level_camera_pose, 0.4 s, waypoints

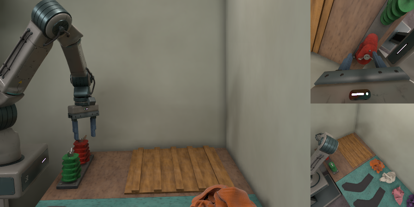R -287 362 1540, 0 100 0, -80 0 -61, 62. Base. Camera 478, -1 16 99, 100 3 0
R428591635500600500420500439062 B500500500

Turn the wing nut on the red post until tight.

R428591647499600500426499433062
